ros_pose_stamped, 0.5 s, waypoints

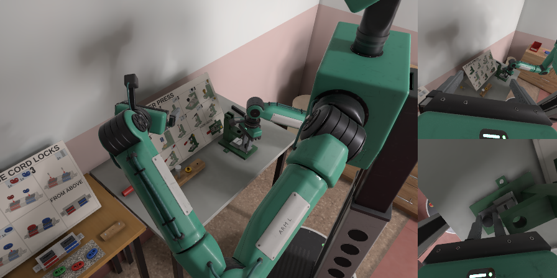R 390 -174 44, 7 8 -99, 79 -61 0, 24. L 500 331 570, 26 -88 -39, -97 -24 -10, 110. Base. Camera 96 883 1081, 30 -67 -68, -91 -42 1
right_pose: {position: {x: 0.3902, y: -0.1741, z: 0.0438}, orientation: {x: -0.897, y: -0.438, z: -0.049, w: 0.023}}
right_gripper: {position: 0.0243}
left_pose: {position: {x: 0.5000, y: 0.3306, z: 0.5696}, orientation: {x: 0.641, y: -0.535, z: 0.457, w: 0.305}}
left_gripper: {position: 0.1100}
base: {forward: 0.0000, left: 0.0000, turn_left: 0.000}

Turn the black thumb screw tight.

right_pose: {position: {x: 0.3886, y: -0.1740, z: 0.0422}, orientation: {x: -0.943, y: -0.329, z: -0.046, w: 0.024}}
right_gripper: {position: 0.0153}
left_pose: {position: {x: 0.5000, y: 0.3305, z: 0.5697}, orientation: {x: 0.641, y: -0.535, z: 0.457, w: 0.305}}
base: {forward: -0.0001, left: 0.0000, turn_left: 0.000}
